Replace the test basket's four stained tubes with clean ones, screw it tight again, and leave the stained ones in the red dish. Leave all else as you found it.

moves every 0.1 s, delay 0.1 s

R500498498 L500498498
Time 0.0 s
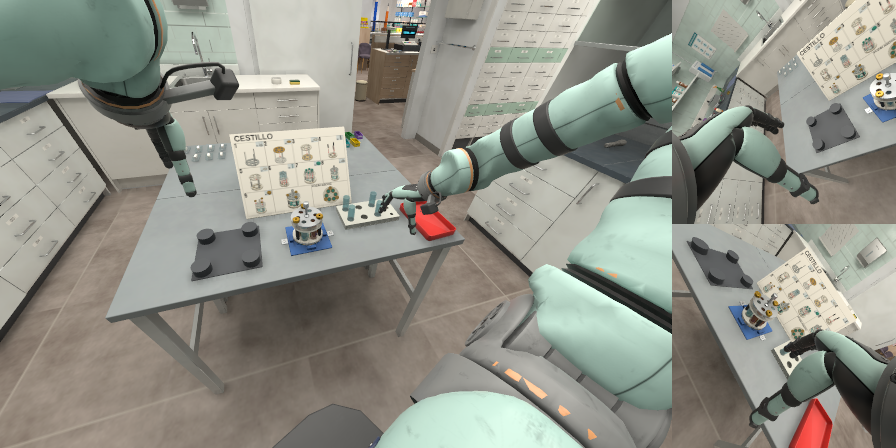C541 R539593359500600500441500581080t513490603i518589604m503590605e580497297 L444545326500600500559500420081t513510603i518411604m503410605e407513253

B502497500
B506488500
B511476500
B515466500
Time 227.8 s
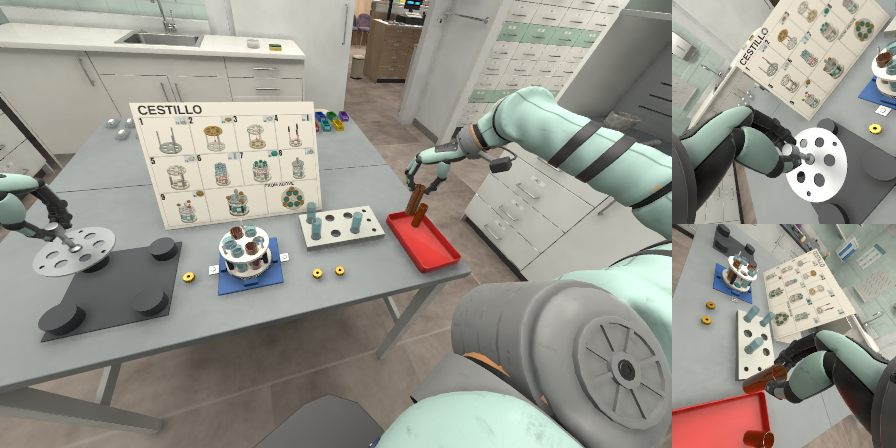C545 R556576356499600500411500546019t513523604i520556605m506555605e614540287 L399574312500600500511500401011t513474604i520451605m505450605e383518218

R547515511500514499500e505508485
R535527507501509499500
R521535504
R509530501e499496502
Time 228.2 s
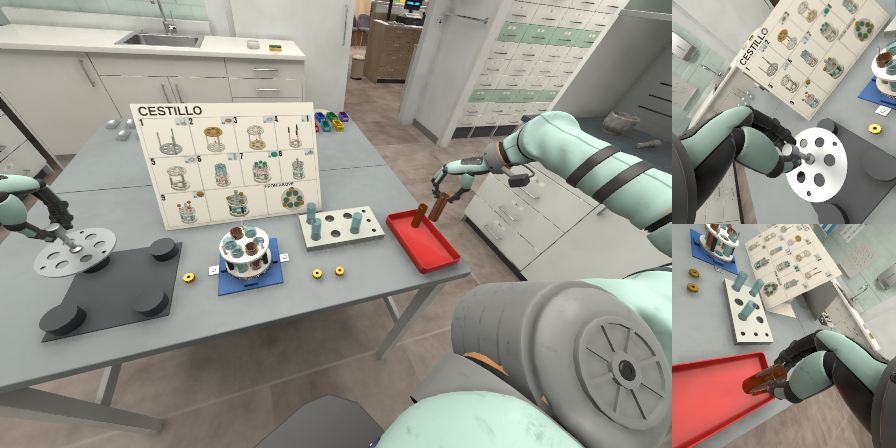C545 R573586361499600500419500559019t513523604i520556605m506555605e616545280 L399574312500600500511500401011t513474604i520451605m505450605e383518218

R503521499e499490502
R500510499
hold
Lt502490497
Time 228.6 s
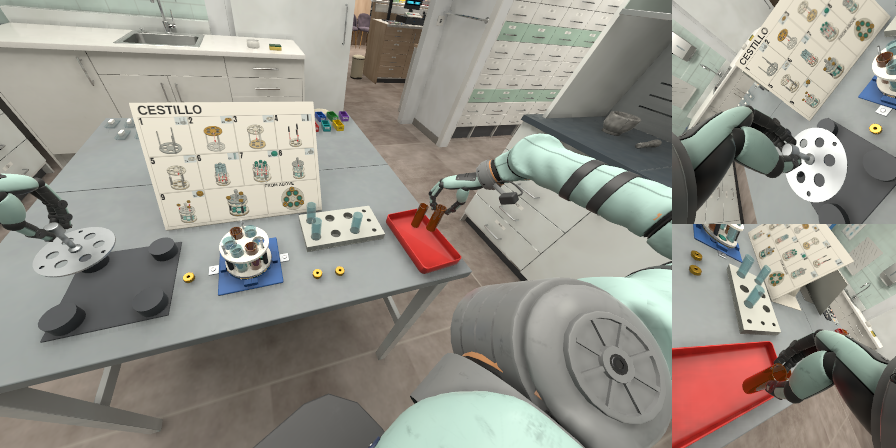C545 R575595361500600500419500559019t513523604i520556605m506555605e616543280 L399574312500600500511500401011t513474604i520451605m505450605e383518218

hold
hold
R500498498
R500503498
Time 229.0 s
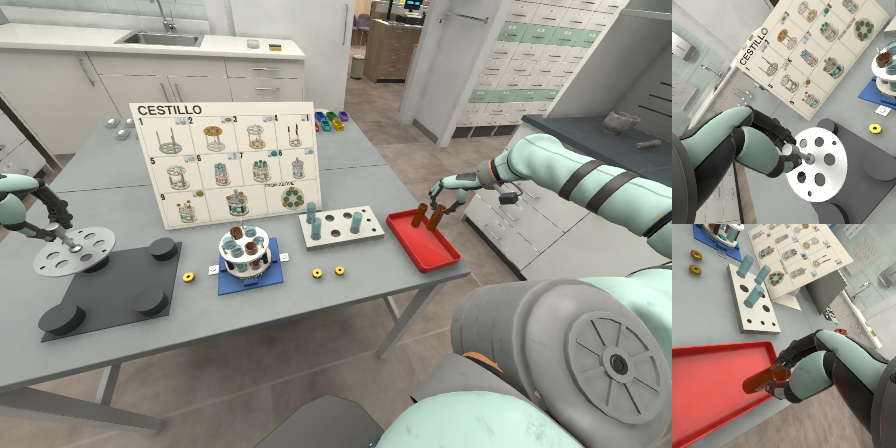C545 R575595361500600500419500559019t513523604i520556605m506555605e616543280 L399574312500600500511500401011t514474604i520451605m505451605e383518218

R500513498e498494506
R500518499e498491506
R500516499e497490508
R500513498e498493506
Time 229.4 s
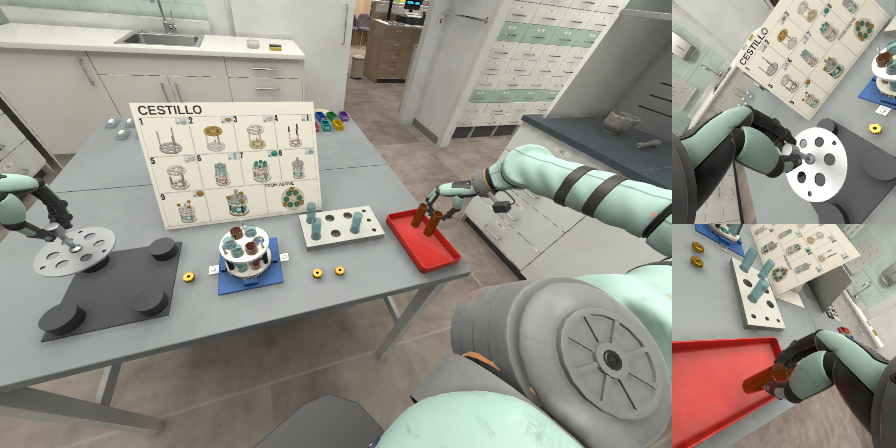C545 R575601361500600500419500559019t513523604i520556605m506555605e616541281 L399574312500600500511500401011t514474604i520451605m505451605e383518218

R500509498
R500505498
hold
hold
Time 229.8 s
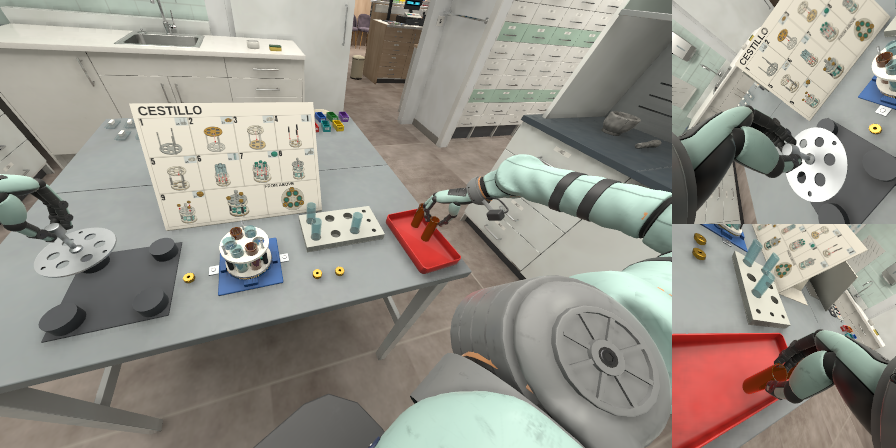C545 R575605361500600500419500559019t513523604i520555605m506555605e615540282 L399574312500600500511500401011t514474604i520451605m505451605e383518218

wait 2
Rt500508498i500495499m500497499
Rt500504499i500497499m500498499
Rt501500500i499500500m500500501
Rt500499500i499501500m500501500
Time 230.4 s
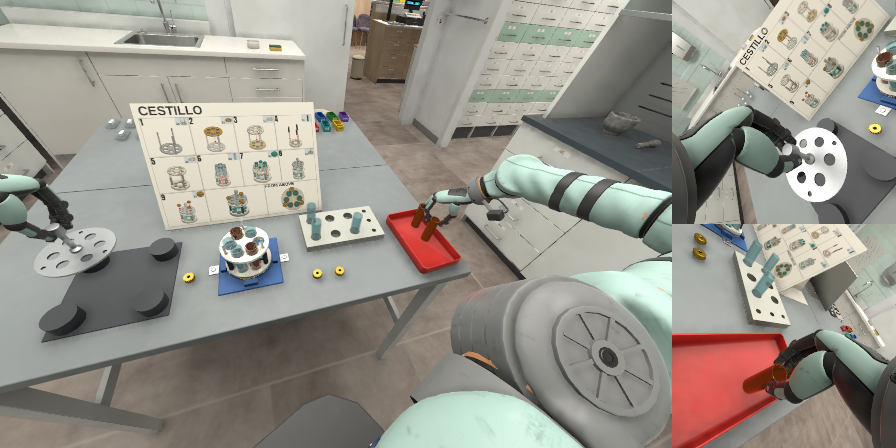C545 R575605361500600500419500559020t512522604i520555605m506555605e615540282 L399574312500600500511500401011t514474604i520451605m505451605e383518218

Rt500499500i500502500m500502500
Rt500498500i500503500m500503500
Rt500497500i500503500m500503500
Rt500494500i500505500m500506500
hold
Rt500497500
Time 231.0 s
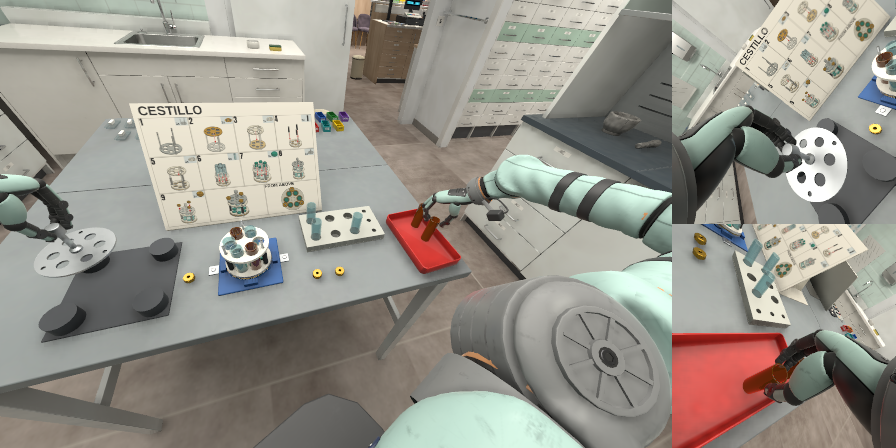C545 R575605361500600500419500559029t513518604i519560605m506560605e615540282 L399574312500600500511500401011t514474604i520451605m505451605e383518218

hold
R500493499i500501500
R500483499
R492476498500498500500
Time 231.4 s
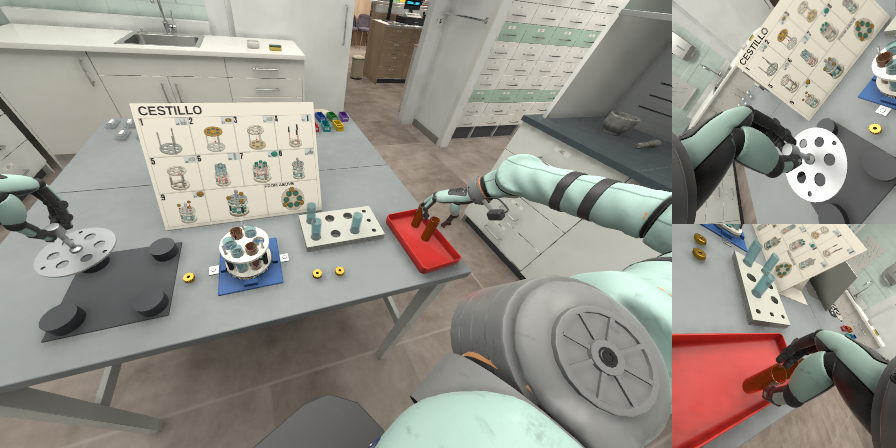C545 R575604361500600500419500559035t512516604i520563605m506563605e615540282 L399574312500600500511500401011t514474604i520451605m505451605e383518218

R478476498500494500500
R464482498500490500500
R454491498500488500500
R448497498500487500500
